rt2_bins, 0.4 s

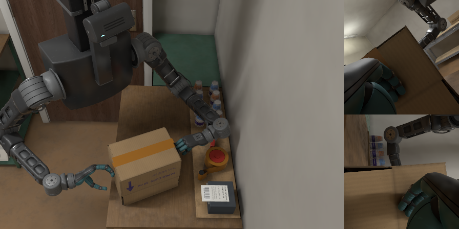R 325 -144 96, 67 59 -45, -39 80 46, 49, tips 15 13 124, 21 79 125, 4 76 124, -12 81 122. L 385 190 105, -11 -57 -81, 17 80 -58, 49, tips 15 -14 124, 21 -80 125, 4 -76 124, -12 -81 121. Base. Camera 1047 -411 1398, -50 42 -76, 59 80 5

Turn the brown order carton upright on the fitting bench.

0 127 128 129 128 128 128 108 128 128 128 129 129 129 129 133 128 128 128 128 128 128 129 128 129 128 111 128 128 128 128 128 128 129 125 128 128 128 128 128 128 128
